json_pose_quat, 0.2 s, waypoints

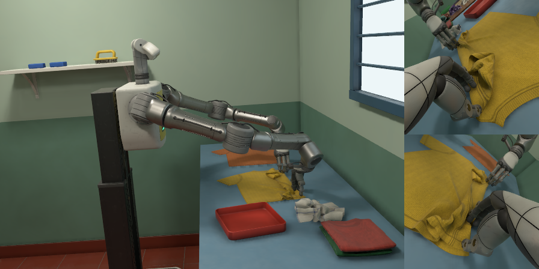R 717 -130 820, 0 5 -100, -10 99 5, 37, tips 14 24 134, 25 78 136, 6 78 135, -11 79 131. L 702 182 820, 1 -5 -100, -3 100 -5, 37, tips 14 -24 134, 24 -78 136, 7 -77 135, -12 -78 132. Base. Camera 313 -1794 1482, 0 98 -22, 100 -1 -7
{"right": {"position": [0.717, -0.130, 0.820], "rotation": [0.001, -0.050, 0.998, 0.026], "gripper": 0.037, "thumb": [0.014, 0.024, 0.134], "index": [0.025, 0.078, 0.136], "middle": [0.006, 0.078, 0.135], "ring": [-0.011, 0.079, 0.131]}, "left": {"position": [0.702, 0.182, 0.820], "rotation": [0.002, -0.017, 1.000, -0.025], "gripper": 0.037, "thumb": [0.014, -0.024, 0.134], "index": [0.024, -0.078, 0.136], "middle": [0.007, -0.077, 0.135], "ring": [-0.012, -0.078, 0.132]}, "base": [0.000, 0.000, 0.000]}

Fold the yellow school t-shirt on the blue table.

{"right": {"position": [0.718, -0.130, 0.818], "rotation": [-0.003, -0.050, 0.998, 0.026], "index": [0.025, 0.077, 0.135], "middle": [0.006, 0.077, 0.135]}, "left": {"position": [0.701, 0.182, 0.818], "rotation": [0.000, -0.016, 0.999, -0.027], "gripper": 0.038, "thumb": [0.014, -0.024, 0.135], "middle": [0.007, -0.078, 0.136]}, "base": [0.000, -0.001, 0.000]}
